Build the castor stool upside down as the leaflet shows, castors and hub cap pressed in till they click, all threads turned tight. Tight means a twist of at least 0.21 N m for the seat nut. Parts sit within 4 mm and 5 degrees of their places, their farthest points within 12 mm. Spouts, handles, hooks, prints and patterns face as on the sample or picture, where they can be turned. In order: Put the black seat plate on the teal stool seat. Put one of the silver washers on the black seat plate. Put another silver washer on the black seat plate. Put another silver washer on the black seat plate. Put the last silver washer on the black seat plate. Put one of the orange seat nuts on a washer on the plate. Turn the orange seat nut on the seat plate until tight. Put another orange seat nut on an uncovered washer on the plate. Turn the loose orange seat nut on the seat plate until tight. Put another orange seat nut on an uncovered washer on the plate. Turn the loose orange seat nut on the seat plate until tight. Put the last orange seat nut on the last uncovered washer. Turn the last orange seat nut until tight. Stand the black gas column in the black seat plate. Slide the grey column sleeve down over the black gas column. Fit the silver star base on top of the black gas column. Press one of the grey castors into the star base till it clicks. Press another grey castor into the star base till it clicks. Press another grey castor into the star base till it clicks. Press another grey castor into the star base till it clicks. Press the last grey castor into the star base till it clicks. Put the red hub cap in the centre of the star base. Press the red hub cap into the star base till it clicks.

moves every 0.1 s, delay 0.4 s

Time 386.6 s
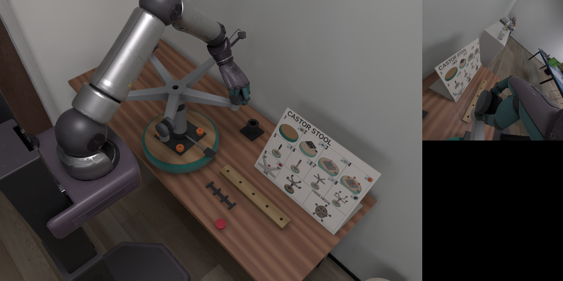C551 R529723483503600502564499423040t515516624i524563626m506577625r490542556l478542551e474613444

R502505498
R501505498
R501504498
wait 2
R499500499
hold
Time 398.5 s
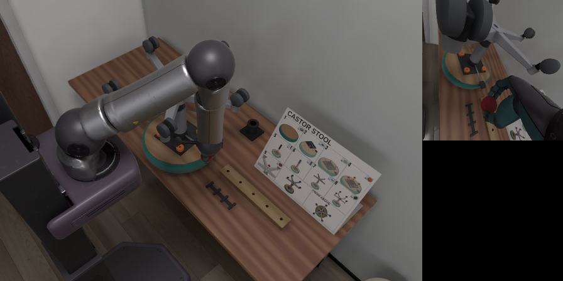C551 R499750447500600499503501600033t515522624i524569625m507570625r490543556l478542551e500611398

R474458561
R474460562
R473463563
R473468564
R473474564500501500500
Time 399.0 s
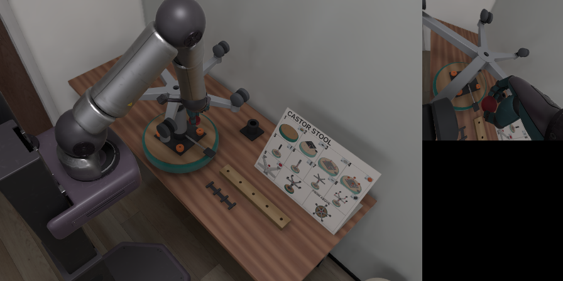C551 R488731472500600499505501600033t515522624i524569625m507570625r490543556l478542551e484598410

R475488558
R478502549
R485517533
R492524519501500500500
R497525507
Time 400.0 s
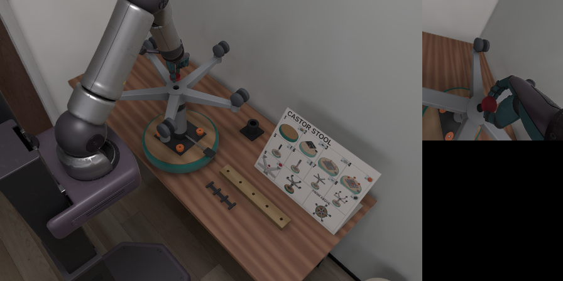C551 R471726512500600499506501600033t515522624i524569625m507570625r490543556l478542551e468600435

hold
hold
R500499498
R500499497
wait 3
R500505498
R500511497
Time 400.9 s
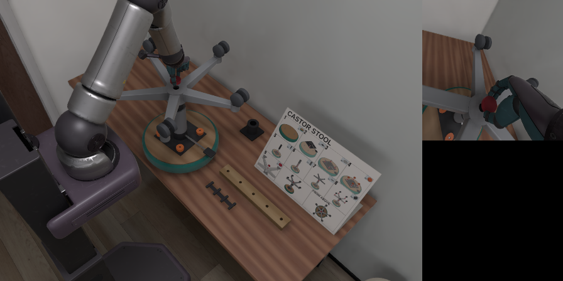C551 R471727511500600500506500600033t515522624i524569625m507570625r490543556l478542551e468601437

R500515497t503526493i499487497m499486495
R500514498
R499511498
R500508498
hold
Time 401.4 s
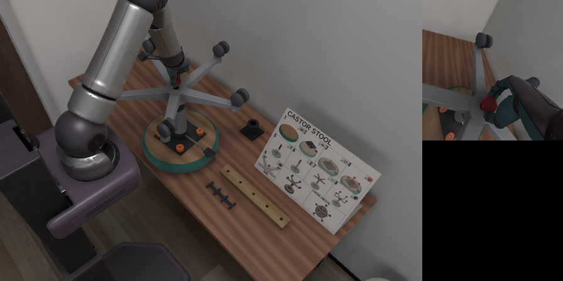C551 R471730511500600500506500600033t515522624i524569625m507570625r490543556l478542551e467603439

hold
hold
hold
R500501498
R500502498
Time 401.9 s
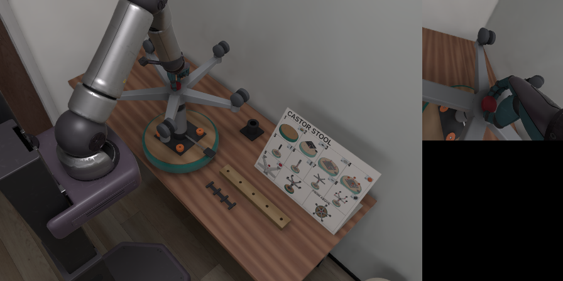C551 R471734511500600500506500600032t516522624i525569625m506569625r490543556l478542551e467605441

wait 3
Rt501513498i499494499m500493498
R500499499t500499500i500499500m500499500
Rt500498500i500502500m500502500
Rt500496500i500504500m500504500
Rt500493500i500510500m500509500r500499502l500499501
Ri499509500m500509500r500496504l501497503
Rt500497500i499505500m500505500r500499505l500499504
Rr500499503l501499506
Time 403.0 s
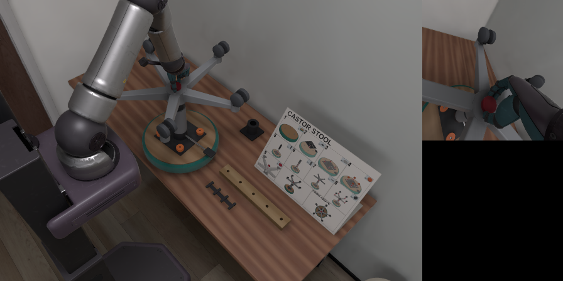C551 R471735511500600500506500600037t516519625i525571626m506571626r490543556l478542551e467605442

Rt499501500r499501505l501499505
Rl501499504
hold
Rr500500502l500500501
hold
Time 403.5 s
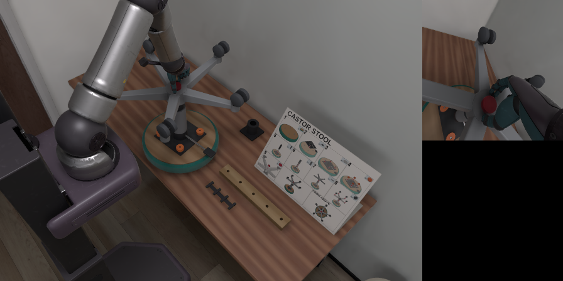C551 R471735511500600500506500600050t515514625i524579626m506579626r490541561l479540557e467605442

hold
R500495498r500499501
R500492497
R500490497
R500491497
R499493499
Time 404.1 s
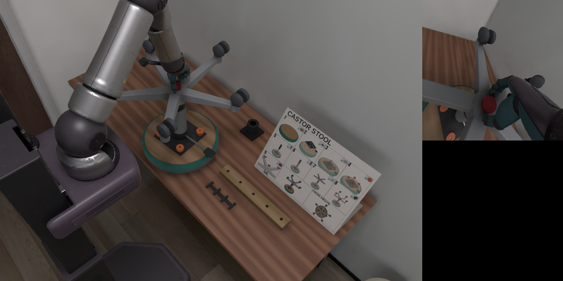C551 R471734511500600500506500600050t515514625i524579626m506579626r490541565l478539559e467605442

hold
R500498499
hold
hold
Rt500512500i500488500m500487500
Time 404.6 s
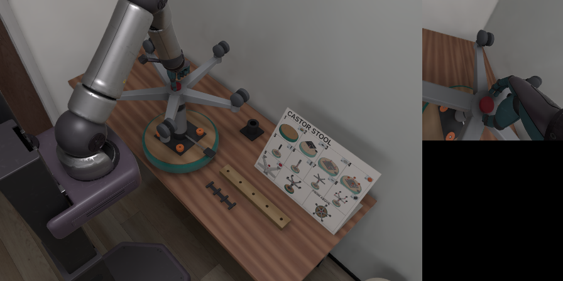C551 R471731511500600500506500600050t515514625i524579626m506579626r490540566l478539559e467603439

hold
Rt500512500i500486500m500487500
Rt500512499m500494499
Rt500504500i500493500m500494500
Rt500504500m500495500
Rt500503500i500497499m500496500
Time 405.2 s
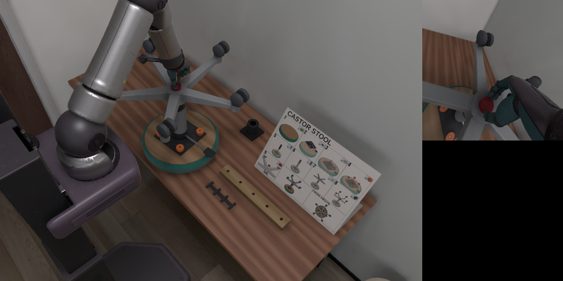C551 R471731511500600500506500600027t515525625i524567626m506567626r490540566l478539559e467603439

Rt501506498i499496498m500497498
R500502498t500503500i500499500m500499500
R500506498
R500510498
R500512499i500501500
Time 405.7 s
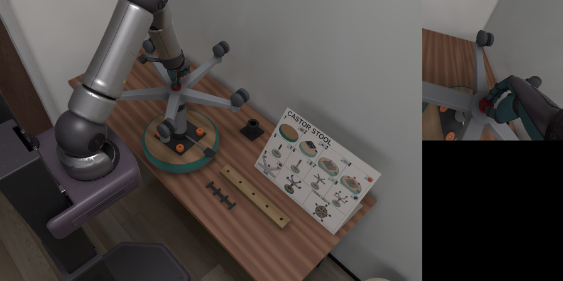C551 R471731511500600500506500600011t515533624i524559625m506560625r490540566l478539559e467603439

R499517498m500501500
R500521498
R499518497t500499500
R500511497i500501500
R500505497
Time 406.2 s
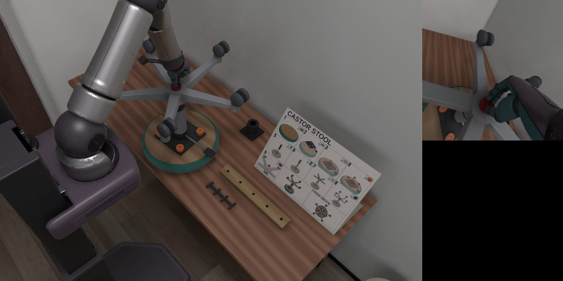C551 R471732511500600501506499600009t515535624i524559625m506559625r490540566l478539559e467604441

R500498497
R500495497t501503500i500499500m500498500
Rt501509497i499496499m500495498r500500497l501500498
R499495498t502515495i499493498m499492497
Rt499496501i500501501m500502501r500500501l500500501
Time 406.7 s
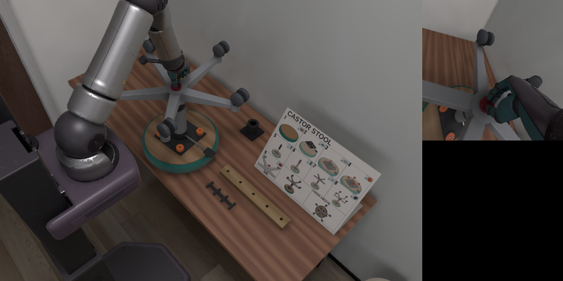C551 R471732511500600499506501600010t515535624i523559625m506560625r490540566l478539559e468604440

Rr500500502l500500502
Ri501504501
Rt500491501i500507500m500507500
Rt500482500i500518500m500518500
Rt500481500i500519500m500519500
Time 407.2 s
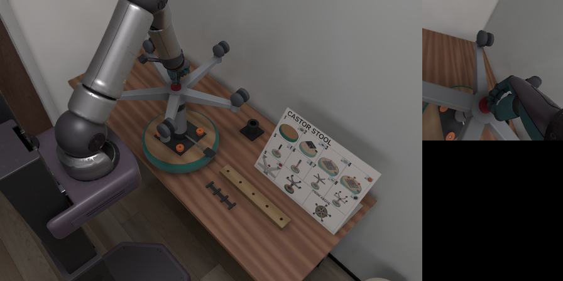C551 R471731511500600500506500600005t515538623i523558625m506558625r490540565l478539559e467603439

hold
hold
hold
hold
hold
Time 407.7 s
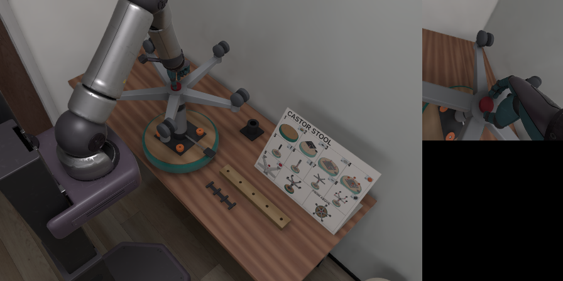C551 R471731511500600500506500600048t515516624i524578625m506579626r490540566l479539560e467603439

R500500498
R500503498
R500507498
R500509499
R500509499
R499506499
hold
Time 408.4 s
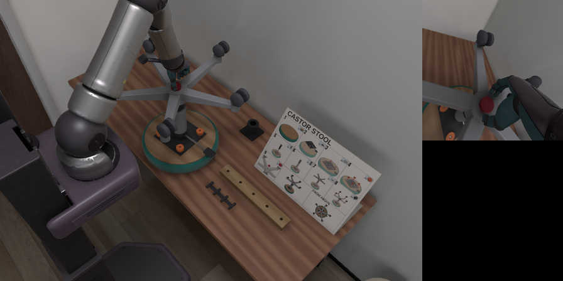C551 R471732511500600500506500600050t515514624i524579625m506579626r490540566l479539560e467604440

R500500498
hold
hold
hold
Rt500506500i500495500m500495500
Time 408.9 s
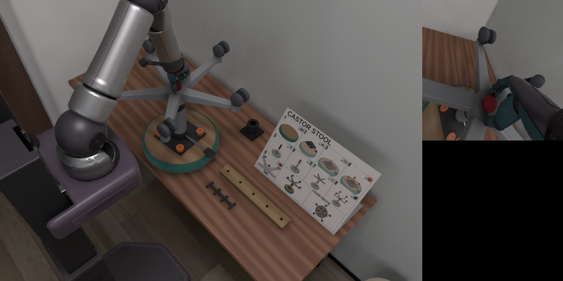C551 R471735511500600500506500600050t515514624i524579625m506579626r490540566l479539560e467605442

hold
Ri500495500m500495500
Rt500504500i500495500m500495500
Rt500504500i500495500m500495500
Rt500504500i500495500m500494500
Rt500501500i500499500m500499500
Rt501509498i499496499m500495498r500500499l500500499
Rt502518496i499492498m500492497r500500497l501500497
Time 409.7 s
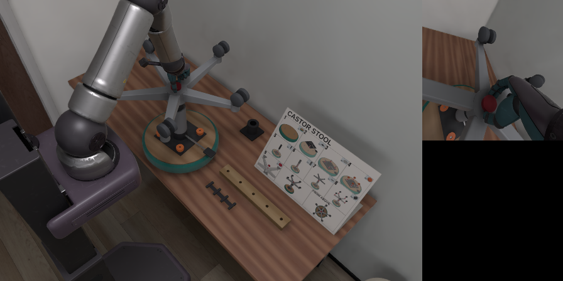C551 R471735511500600500506500600036t515521625i524572626m506572626r490540566l479539560e467605442

Rt502523494i499488497m500488496
Rr500500497l501501497
R500497499t502523494i499487497m499487496r500500497l501501497
R500496499
Ri498488497r500500497l500500498
R500496498
Rr500501497l500500498
hold
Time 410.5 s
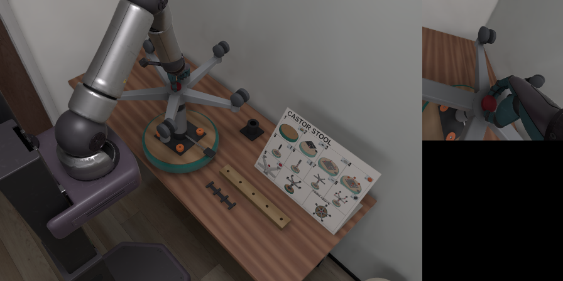C551 R471735511500600500506500600033t515523624i524571625m506571626r490540561l479540555e467605442

hold
Rr500501498l500501499
R499498499
R499499499
R499500499r499502499l500501499
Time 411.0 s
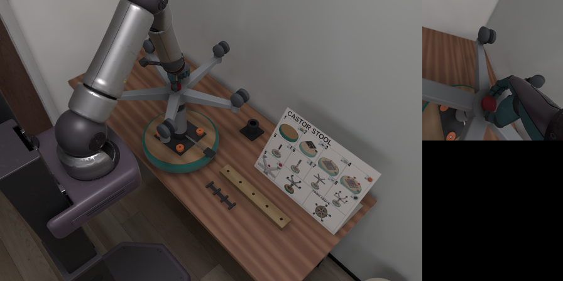C551 R471735511500600500506500600033t515523624i524571625m506570626r490541557l478541552e467605441

R500500499
R500500499
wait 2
Rt501512498i499494499m500494498
Rt500501500i500500501m500499500
Rt500498500i500502500m500502500
Rt500496500i500504500m500504500
Rt500490499i500511499m500511499r500499502l500499501
Rt500490500r501497504l501497503
Rt501494500i500506500m500507500r500499505l500499504
Ri500501500m500502500r500499503l501499503
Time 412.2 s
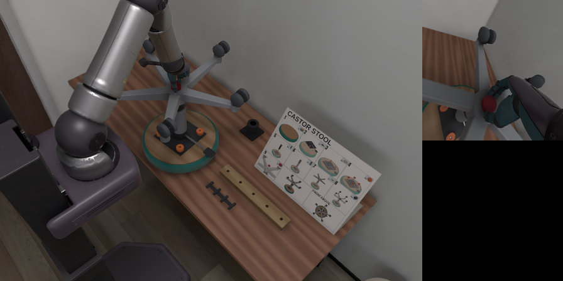C551 R471735511500600500506500600038t514520625i524573626m506573626r489543556l478542551e467605442

Rr500501504l500501504
Rt500501500m500499500l501499504
Rr500501503l501499504
Rr500500502
hold
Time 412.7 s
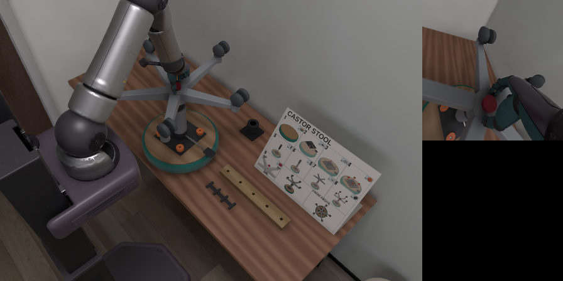C551 R471735511500600500506500600056t515512624i524582625m506582625r490541561l478540555e467605442

Rr500499501
Rr500499501
hold
R500498498r500499501
R500491498
R500481498
R498466495
R495455490
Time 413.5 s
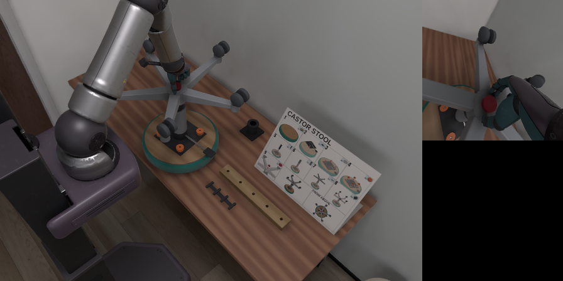C551 R471735511500600500506500600054t515512624i524582625m506581625r490540566l479539559e467605442

R492447481
R489446472
R486450466
R486458465
R488468471
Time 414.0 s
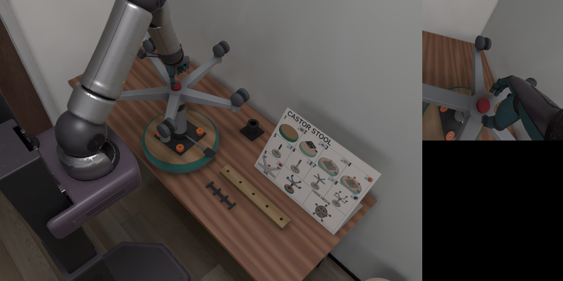C551 R470721508500600500506500600054t515512624i524582625m506581625r490540566l479539559e467596431

R491478479
R495488488
hold
R499498497
hold
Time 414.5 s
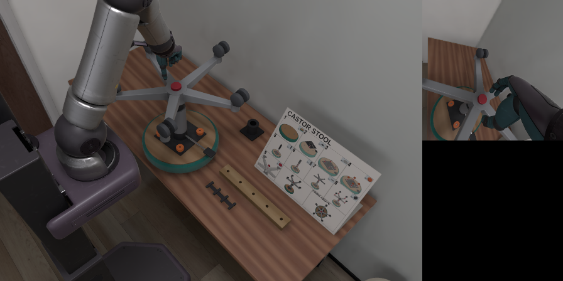C551 R465704496500600500506500600054t515512624i524582625m506581625r490540566l479539559e464585411

hold
hold
hold
hold
hold
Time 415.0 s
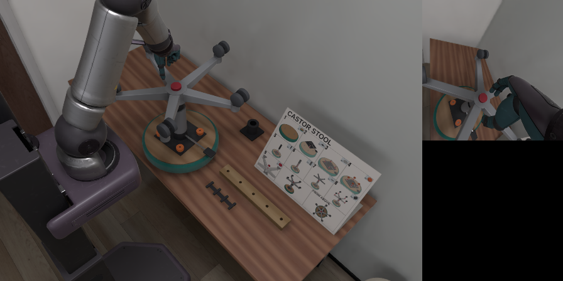C551 R465703495500600500506500600054t515512624i524582625m506581625r490540566l479539559e464584409

hold
hold
hold
hold
hold
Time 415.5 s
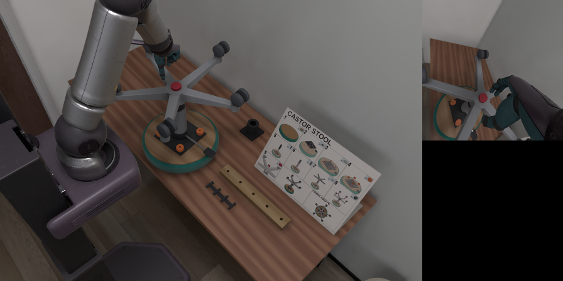C551 R465703495500600500506500600054t515512624i524582625m506581625r490540566l479539559e464584409

done
